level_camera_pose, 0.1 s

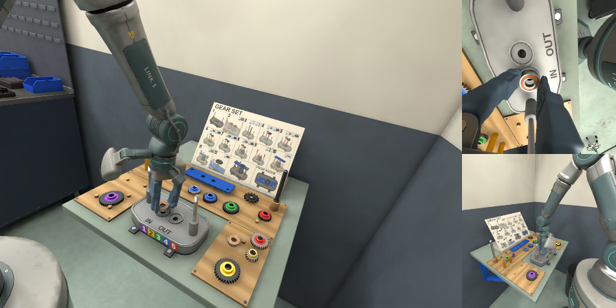R -146 446 481, -8 99 -6, -83 -10 -55, 33. Base. Camera 503, 7 45 89, 99 -16 0
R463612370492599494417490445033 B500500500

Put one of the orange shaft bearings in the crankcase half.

R464614371492599494417490445023
